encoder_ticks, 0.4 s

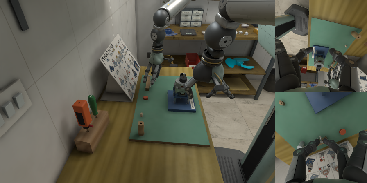R joints 96 18 -113 83 -67 8 83, 580 -89 956, 2 4 -100, 31 95 4, 6, tips 0 -12 145, 23 99 132, 0 12 147, -23 98 132. L joints 122 64 -117 138 -71 12 -4, 383 235 1079, 4 -17 -98, 98 21 0, 46, tips 0 33 145, 23 -102 130, 0 -31 146, -23 -102 130. Torso joints 823. Base. Camera 489 771 1459, 19 -79 -58, -98 -20 -4
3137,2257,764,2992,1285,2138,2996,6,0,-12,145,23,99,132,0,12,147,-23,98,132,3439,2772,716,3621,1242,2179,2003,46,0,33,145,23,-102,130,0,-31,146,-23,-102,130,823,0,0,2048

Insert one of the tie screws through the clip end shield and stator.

3245,2322,810,3251,1249,2146,3260,0,0,-10,145,23,99,132,0,8,147,-23,98,132,3438,2772,715,3620,1242,2178,2002,46,0,34,145,23,-103,130,0,-31,146,-23,-103,130,823,0,0,2048
